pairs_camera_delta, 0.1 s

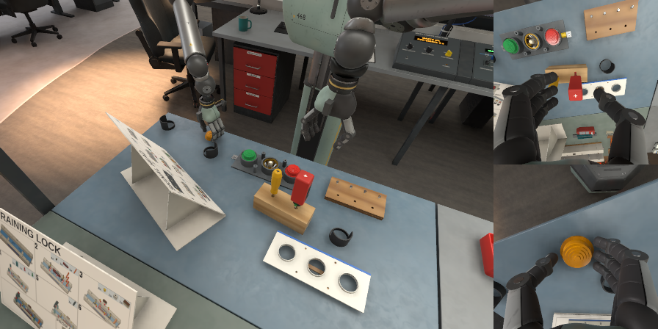R -162 -141 1134, -2 69 73, 75 49 -44, 56, tips 0 -38 145, 23 35 147, 0 36 147, -23 35 147. L 206 -71 675, -3 68 73, 76 49 -43, 57, tips 0 38 145, 23 -36 147, 0 -36 147, -23 -36 147. Base. Camera 759, 2 -68 -73

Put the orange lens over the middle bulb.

R: position x=+0 y=+1 z=+1 rotation rx=-0.2 ry=+0.3 rz=-0.3 grip=+1 thumb thumb_x=+0 thumb_y=+0 thumb_z=+0 index index_x=+0 index_y=+0 index_z=+0 middle middle_x=+0 middle_y=+0 middle_z=+0 ring ring_x=+0 ring_y=+0 ring_z=+0 | L: position x=+0 y=+0 z=+0 grip=-1 thumb thumb_x=+0 thumb_y=-1 thumb_z=+0 index index_x=+0 index_y=-1 index_z=+0 middle middle_x=+0 middle_y=+0 middle_z=+0 ring ring_x=+0 ring_y=-1 ring_z=+0 | base forward=+0 left=+0 turn_left=+0.0
